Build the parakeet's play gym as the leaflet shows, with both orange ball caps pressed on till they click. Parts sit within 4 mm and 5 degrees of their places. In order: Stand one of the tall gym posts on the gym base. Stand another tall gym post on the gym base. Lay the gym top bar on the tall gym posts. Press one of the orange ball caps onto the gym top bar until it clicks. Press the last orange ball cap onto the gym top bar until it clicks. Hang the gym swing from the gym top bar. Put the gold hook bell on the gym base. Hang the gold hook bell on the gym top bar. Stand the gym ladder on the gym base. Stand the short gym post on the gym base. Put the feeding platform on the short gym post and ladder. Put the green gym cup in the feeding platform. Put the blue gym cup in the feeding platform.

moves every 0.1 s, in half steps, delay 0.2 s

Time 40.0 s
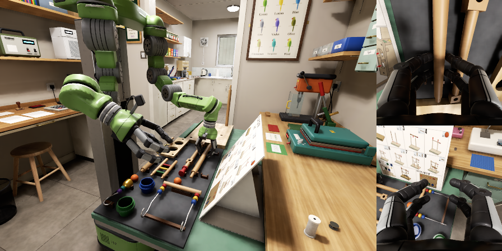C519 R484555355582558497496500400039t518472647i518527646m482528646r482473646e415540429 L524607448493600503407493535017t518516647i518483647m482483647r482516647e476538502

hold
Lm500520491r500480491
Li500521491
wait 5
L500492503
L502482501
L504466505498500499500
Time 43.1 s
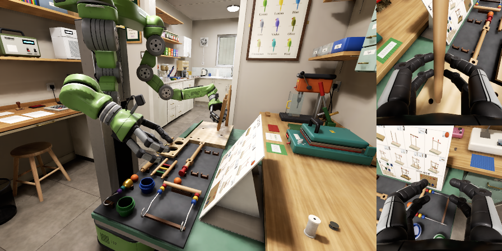C519 R484555355582558497496500400039t518472647i518527646m482528646r482473646e415540429 L551574500521552417402512483016t518515646i518484646m482484646r482515646e463542534

L514498544464484498500
L514504541462482496500
L511508539462482496500
L509514535465484496500
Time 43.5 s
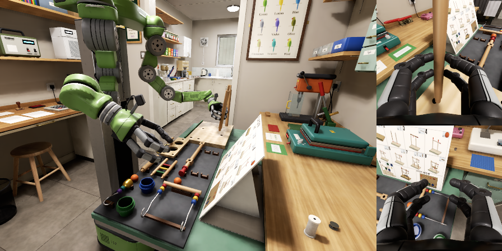C519 R484555355582558497496500400039t518472647i518527646m482528646r482473646e415540429 L555573510532529410405508469016t518515646i518484646m482484646r482515646e465544537

L507514530468486496500
L505512524475490496500
L502508517484492498500
L500504510491496498500
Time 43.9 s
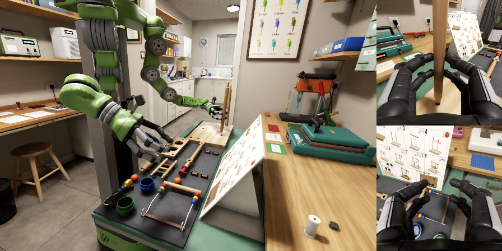C519 R484555356582558497496500400039t518472647i518527646m482528646r482473646e415540429 L558575517543504410410501457016t518515646i518484646m482484646r482515646e467546540

hold
L498498499500500500500
hold
hold
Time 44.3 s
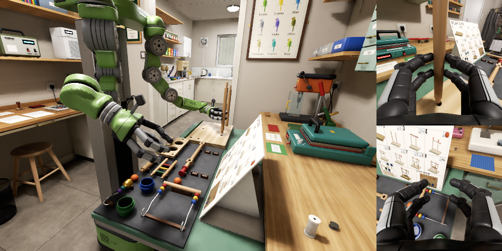C519 R484555356582558497496500400039t518472647i518527646m482528646r482473646e415540429 L558576518544500410410500456016t518515646i518484646m482484646r482515646e468547540

L498502499
L497508498
L495510496
L495510496
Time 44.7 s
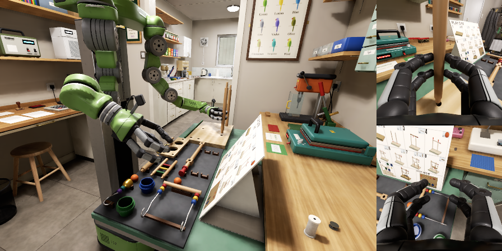C519 R484555355582558497496500400039t518472647i518527646m482528646r482473646e415540429 L558577518544500410410500456016t518515646i518484646m482484646r482515646e468547540

L496510499
L497510500
L497510500
L498510499
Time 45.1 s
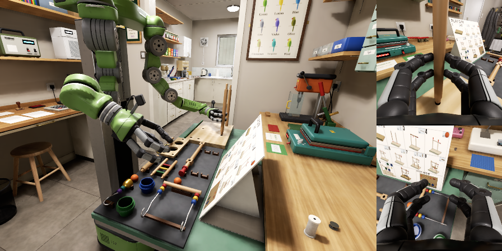C519 R484555355582558497496500400039t518472647i518528646m482528646r482473646e415540429 L558579517544500410410500456016t518515646i518484646m482484646r482515646e468547540

L498510499
L497510500
L499510502
L499510502
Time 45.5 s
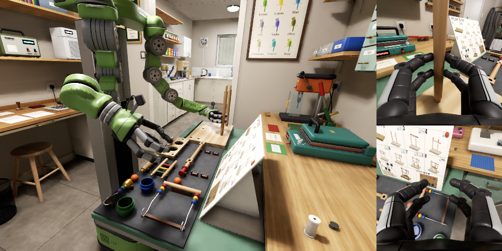C519 R484555356582558497496500400039t518472647i518527646m482528646r482473646e415540429 L558581517544500410410500456016t518515646i518484646m482483646r482515646e469548541

L497512500
L497510500
L499508502
L500508500
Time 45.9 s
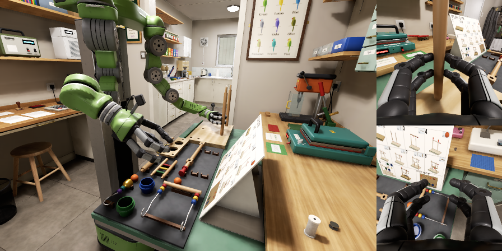C519 R484555356582558497496500400039t518472647i518527646m482528646r482473646e415540429 L558584517544500410410500456016t518515646i518484646m482483646r482515646e470548541

L498506499
L497504500
L497504500
hold
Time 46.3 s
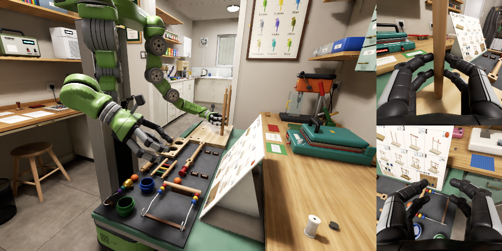C519 R484555356582558497496500400039t518472647i518527646m482528646r482473646e415540429 L558585517544500410410500456016t518515646i518484646m482484646r482515646e470548542

L498504499
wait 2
Lt500492497i499512496m499511496r499489496
L497502500t500499500i500501500m500501500r500499500
Lt500501500i500499500m500499500r500501500
L498500499t500501500i500499500m500499500r500501500
L498498499t500502500i500499500m500499500r500502500
Lt500502500i500498500m500498500r500502500
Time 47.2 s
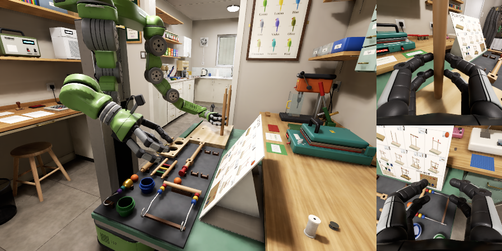C519 R484555356582558497496500400039t518472647i518527646m482528646r482473646e415540429 L558586517545500410410500455020t519517647i518482647m482482647r482517647e470548542

L497496500t500508500i500492500m500492500r500508500
Li500493500
Lm500495500
hold
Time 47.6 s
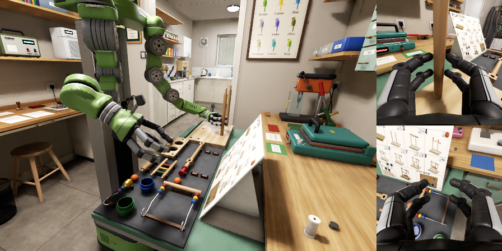C519 R484555355582558497496500400039t518472647i518527646m482528646r482473646e415540429 L558585517544500410410500456032t519524647i518476647m482476647r482523647e470548541

hold
hold
hold
hold
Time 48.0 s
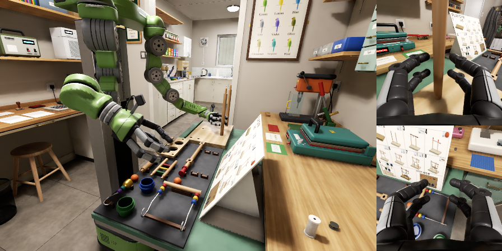C519 R484555355582558497496500400039t518472647i518527646m482528646r482473646e415540429 L558585517544500410410500456036t519526647i518474647m482474647r482526647e470548541

hold
L495500506t500495500i500505500m500505500r500495500
L491500515t500495498i500507498m500506498r500494498
L481500528501502498500t500497500i500503500m500502500r500498500
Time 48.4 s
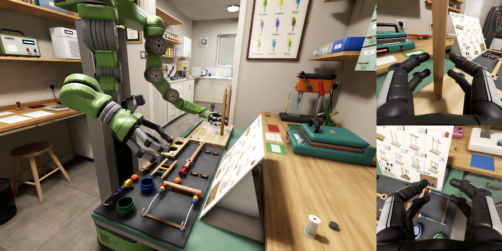C519 R484555355582558497496500400039t518472647i518527646m482528646r482473646e415540429 L557585517544500410410500456034t519525647i518475647m482475647r482525647e470548541

L471500538502504497500t500497499i500504499m500503499r500496499
L454504537507510498500t500492498i500510497m500510497r500490497
L441506525512514497500t500499500i500502500m500501500r500499500
L434508507521520496500t500502501i500497501m500498501r500503501
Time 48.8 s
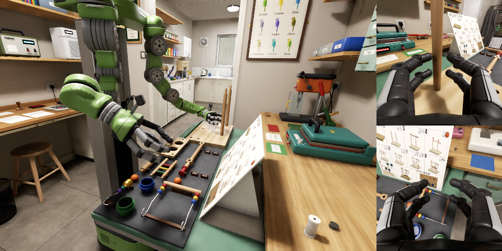C519 R484555356582558497496500400039t518472647i518527646m482528646r482473646e415540429 L550586525541503409409503459017t519517645i518484645m482483644r482516645e469548543

L433510492526526495500
L442510481528528496500
L452510473530526498500t500501500
L463510469531524499500
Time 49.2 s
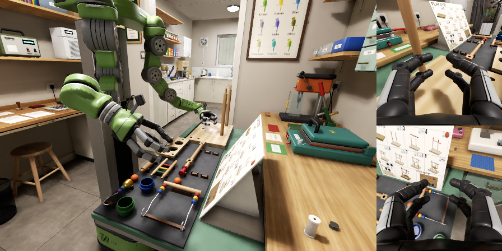C519 R484555356582558497496500400039t518472647i518527646m482528646r482473646e415540429 L538588523528517405404510474025t519520647i518479646m482479646r482521646e464547541

L472508468534524498500
L480506464534522498500
L486506462533520500500
L493504460533518500500
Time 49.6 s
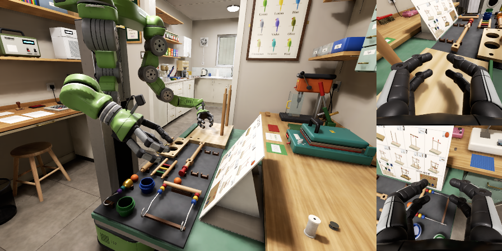C519 R484555356582558497496500400039t518472647i518527646m482528646r482473646e415540429 L532591517513539409401515493026t519521646i518479646m482479646r482521646e460546536

L497504458534518498500
L501504456534516496500
L505502454535514494500
L509500452535512494500
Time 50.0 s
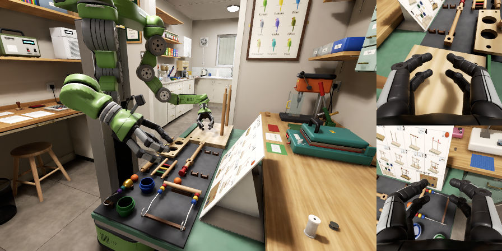C519 R484555355582558497496500400039t518472647i518527646m482528646r482473646e415540429 L531593508502560420402516509026t519521646i518479646m482479646r482521646e457546533

L511500450536512492500
L512500451536510490500
L513500450535506487500
L513498450534502486500
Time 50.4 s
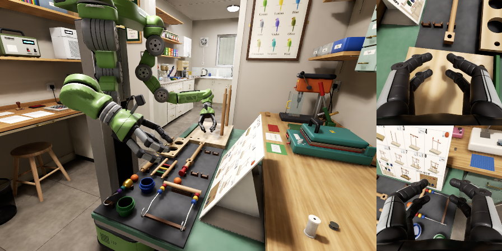C519 R484555355582558497496500400039t518472647i518527646m482528646r482473646e415540429 L533594498500579438404517522026t519521646i518479646m482479646r482521646e456546531

L512496451533500483500
L511496456532498482500
L510496457531496479500
L509494459530492478500
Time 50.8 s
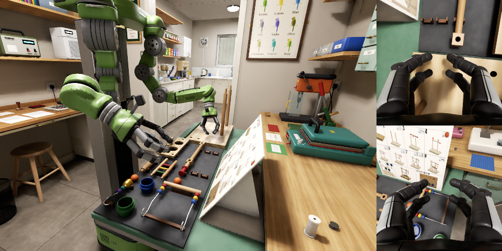C519 R484555355582558497496500400039t518472647i518527646m482528646r482473646e415540429 L536594488509591459406522528026t519521646i518479646m482479646r482521646e456546529

L506492462528490476500
L504494468525490477500
L502494474521488479500
L500496480516490482500
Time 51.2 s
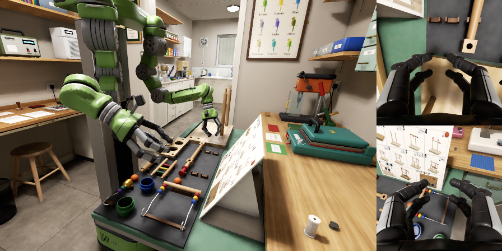C519 R484555355582558497496500400039t518472647i518527646m482528646r482473646e415540429 L539593481526594480409531528026t519521646i518479646m482479646r482521646e454547528

L500496487510494487500
L498498496505498494500
hold
Le504512498
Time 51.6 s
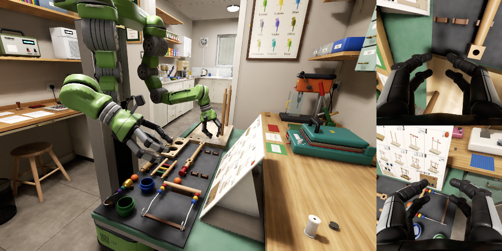C519 R484555355582558497496500400039t518472647i518527646m482528646r482473646e415540429 L539593478536593490411537526026t519521646i518479646m482479646r482521646e454547527

hold
hold
B499499500
B495493497
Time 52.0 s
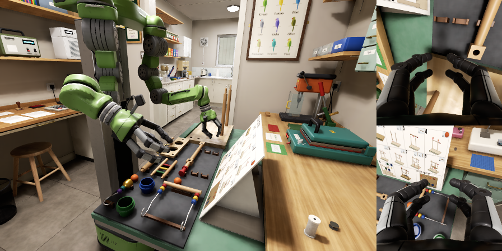C519 R484555355582558497496500400039t518472647i518527646m482528646r482473646e415540429 L539593478536593490411537526026t519521646i518479646m482479646r482521646e454548527

B488482493
B479469489
B472458486
B468452484
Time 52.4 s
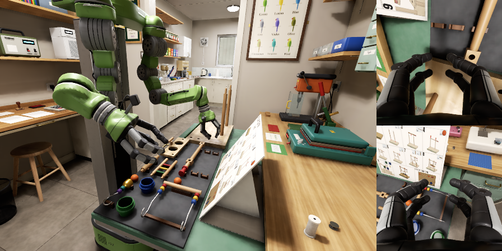C519 R473555349581558495494499400039t518472647i518527646m482528646r482473646e407540425 L531593470535593488411537528026t519521646i518479646m482479646r482521646e448548522

B467451483
B469455484
B475463487
B483474491
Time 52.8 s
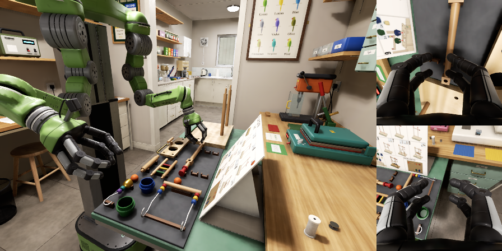C519 R447555333582557492490500401039t518472647i518528646m482528646r482473646e384540412 L510592452536593488413538532026t519521646i518479646m482479646r482521646e429548507

B492488495
hold
hold
hold
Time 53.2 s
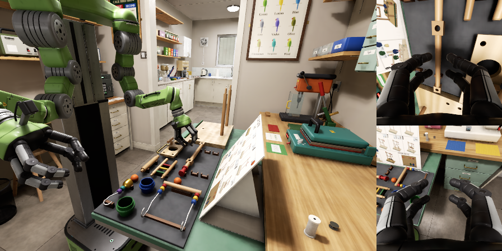C519 R438555329581557490488500401039t518472647i518527646m482528646r482473646e376540408 L503592446535593487414538533026t519521646i518479646m482479646r482521646e423548502

hold
hold
hold
hold
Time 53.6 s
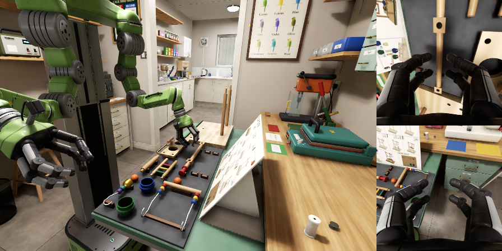C519 R439555329581558490488500401039t518472647i518527646m482528646r482473646e376540408 L504593446535593487413537533026t519521646i518479646m482479646r482521646e423548503

hold
hold
hold
L502506501
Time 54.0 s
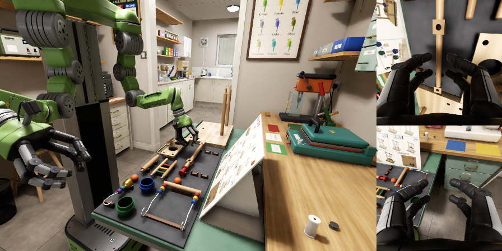C519 R439555329581558490488500401039t518472647i518527646m482528646r482473646e376540408 L504593446535593487413537533026t519521646i518479646m482479646r482521646e423548502

L504516501
L511528499
L517538498
L518542499
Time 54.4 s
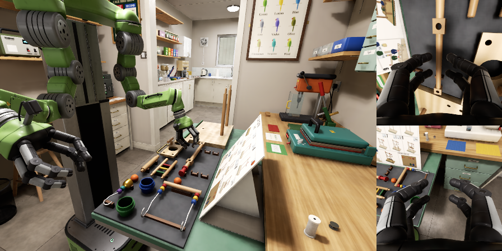C519 R439555329581558490488500401039t518472647i518527646m482528646r482473646e376540408 L505596446535593487413537533026t519521646i518479646m482479646r482521646e424548502

L516540499
L512534497
L510528497
L506520499
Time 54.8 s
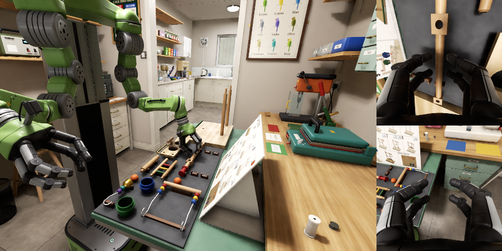C519 R439555329581558490488500401039t518472647i518527646m482528646r482473646e376540408 L509604445535593487413537533026t519521646i518479646m482479646r482521646e426550500

L503512500
hold
hold
hold
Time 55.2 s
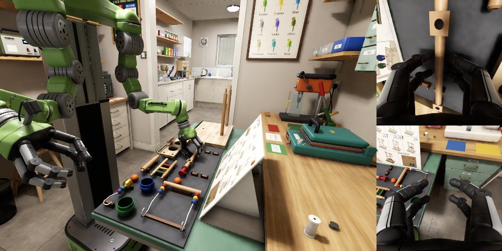C519 R439555329581558490488500401039t518472647i518527646m482528646r482473646e376540408 L510608445535593487413537533026t519521646i518479646m482479646r482521646e427550500

Lt500495500i500505500m500504500r500496500
hold
Lt500495500
Lt500495500i500505500m500504500r500496500
Lt500495500i500505500m500504500r500496500
